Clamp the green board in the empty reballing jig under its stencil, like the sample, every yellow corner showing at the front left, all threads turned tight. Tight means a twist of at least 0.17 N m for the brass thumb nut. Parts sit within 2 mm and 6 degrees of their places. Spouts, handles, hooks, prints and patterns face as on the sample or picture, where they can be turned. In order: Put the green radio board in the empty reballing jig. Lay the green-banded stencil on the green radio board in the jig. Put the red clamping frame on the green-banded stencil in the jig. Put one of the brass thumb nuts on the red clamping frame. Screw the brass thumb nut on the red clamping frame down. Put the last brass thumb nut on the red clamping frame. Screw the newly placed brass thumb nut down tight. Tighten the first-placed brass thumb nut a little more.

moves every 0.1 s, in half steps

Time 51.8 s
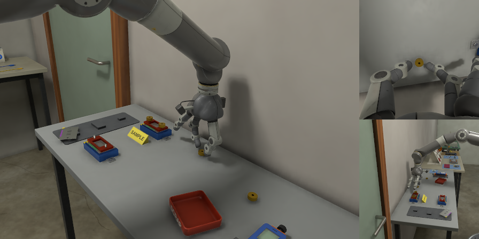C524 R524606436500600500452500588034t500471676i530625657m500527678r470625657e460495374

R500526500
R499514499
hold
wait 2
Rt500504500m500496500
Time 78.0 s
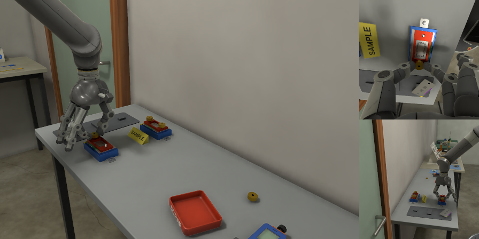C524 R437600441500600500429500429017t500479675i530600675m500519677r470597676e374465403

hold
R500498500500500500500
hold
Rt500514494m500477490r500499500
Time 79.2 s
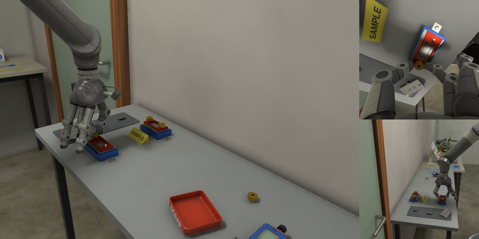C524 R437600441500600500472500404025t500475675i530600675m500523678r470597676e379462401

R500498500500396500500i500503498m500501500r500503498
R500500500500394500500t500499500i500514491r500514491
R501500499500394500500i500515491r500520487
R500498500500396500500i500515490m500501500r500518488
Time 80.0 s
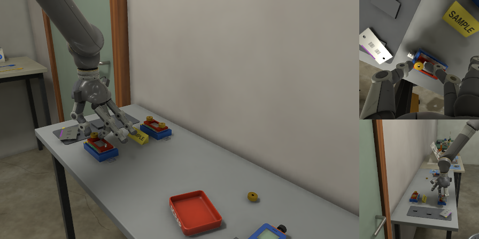C524 R438600441500600500595500469027t500474675i530622659m500524678r470624658e399453393

R500498497500396500500i500502498r500501499
R500500500500396500500i500501499
R500500500499396501500r500502498
R500500500499394501500
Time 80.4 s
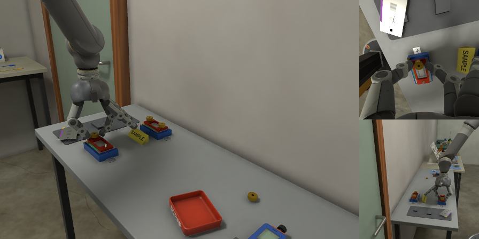C524 R438600441500600500582500557028t500473675i530625657m500524678r470622659e408452389

R500500500500394500500
R500500500500396500500r500503497
R499500499500396500500
R501500499499396501500
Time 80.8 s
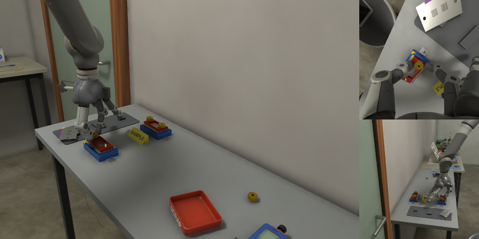C524 R437600441501600500514500599028t500473675i530625657m500524678r470622659e416452385

R500500500499396501500
R500500500501396501500
R499500499501396501500
R500500497500394500500
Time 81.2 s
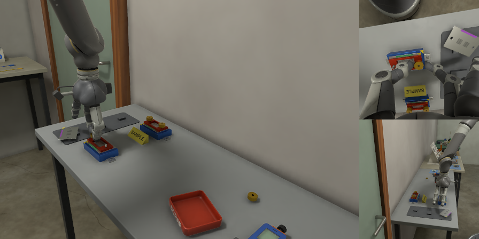C524 R437599441500600500438500578028t500473675i530625657m500524678r470622659e425453381

R500500500500394500500
R500500500500396500500
R500500500500396500500
R500500500500394500500
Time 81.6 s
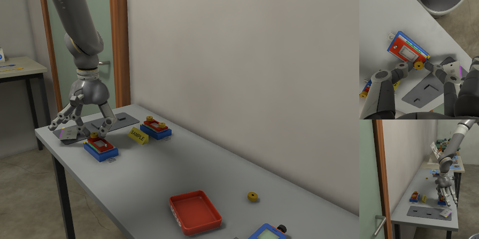C524 R437599441500600500400500507028t500473675i530625657m500524678r470622659e433455377

R501500499500396500500
R500500500500396500500
R499500499500394500500
R500500500500398500500
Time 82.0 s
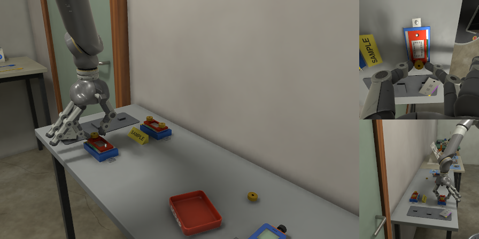C524 R437600441500600500426500432028t500473675i530625657m500524678r470622659e440458373

R500500500500414500500
R500500500500434500500
R500500500500464500500
hold
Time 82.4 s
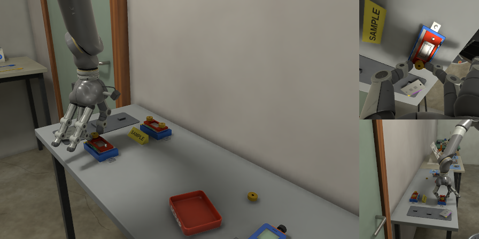C524 R438600441500600500460500408028t500473675i530625657m500524678r470622659e443461371

R500500500500500500500
hold
Rt500503500m500496500r500503497
R500498500500504500500t500504500
R500498500500508500500m500496500
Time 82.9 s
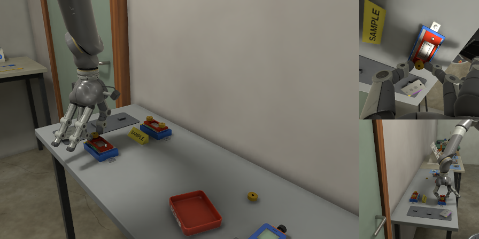C524 R438600441500600500459500409024t500475675i530625657m500522678r470622660e443461371

R500500500500512500500t500504500m500501500r500503497
R500500500500516500500t500499500m500499499
R500500500500530500500t500506498i500497503m500487496r500501499
R499500499500550500500t500514495i500493506m500475490r500498501
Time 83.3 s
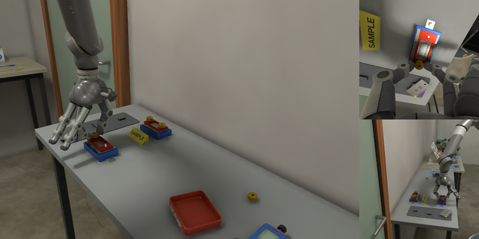C524 R437600441500600500441500419020t500477675i530623658m500521678r470620661e442460372

R500500500500576500500t500520492i500493506m500468486r500495504
R500498500500596500500i500492506m500471486r500493505
R500498500500604500500t500520492i500492506m500470486r500495504
R500498500500606500500i500492506r500497502
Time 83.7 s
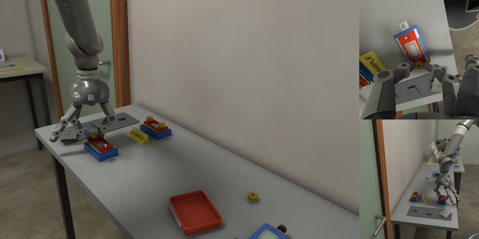C524 R437600441500600500402500480018t500478675i530613666m500519677r470609670e437457375

R500498500500606500500t500519492i500492505
R500498500500606500500i500492505r500499500
R500498500500606500500i500493504r500501499e461486521
R500498500500604500500i500493504
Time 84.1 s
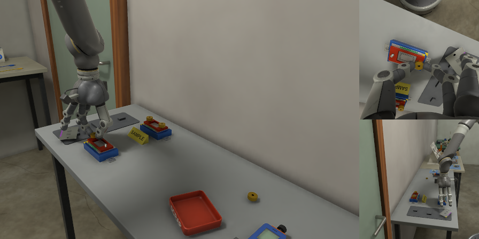C524 R437600441500600500419500558018t500478675i530604672m500519677r470603673e430454379

R500498500500604500500
R500498500500606500500i500495502
R500498500499606499500
R500498500499606499500i500496502
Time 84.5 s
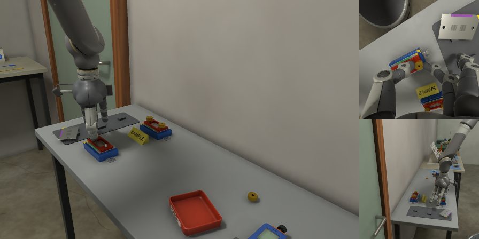C524 R438600441500600500477500597018t500478675i530598675m500519677r470603673e421453383

R500498500500606500500i500496502
R500498500500604500500
R500498500500604500500
R500498500500606500500
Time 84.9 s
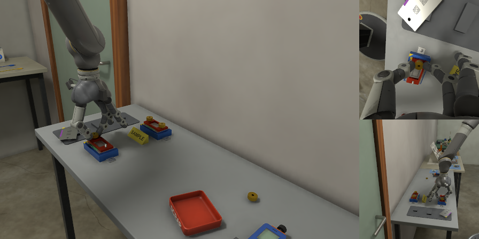C524 R438600441500600500564500577018t500478675i530595676m500519677r470603673e414452387

R501498499501606499500
R501498499501604499500
R500498500500604500500
R500498500500606500500
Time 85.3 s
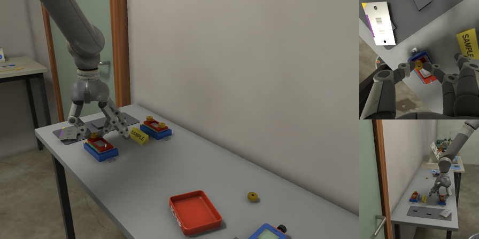C524 R438600441500600500600500506018t500478675i530595676m500519677r470603673e405452390

R500498500499606499500
R500498500499606499500
R500498500500604500500
R501498499500604500500
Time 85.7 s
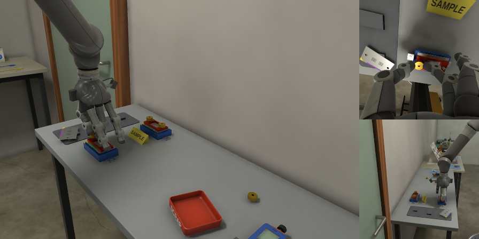C524 R437600441500600500579500439018t500478675i530595676m500519677r470603673e396454395

R500498500500606500500
R500498500501606499500
R500498500500604497500
R501498499499604499500
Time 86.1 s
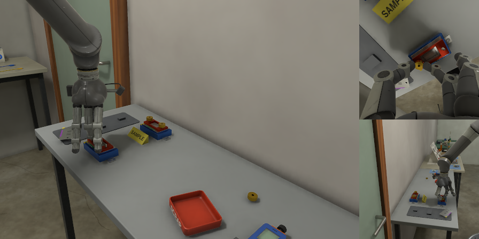C524 R437600441500600500499500400018t500478675i530595676m500519677r470603673e385458399

R501498499500606500500
R501498499500602500500
R501496499500586500500
R500498500500566500500
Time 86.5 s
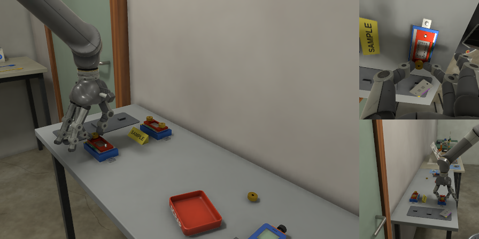C524 R437600441500600500433500425018t500478675i530595676m500519677r470603673e376464403

R500498500500536500500
hold
R501496499500500500500
hold
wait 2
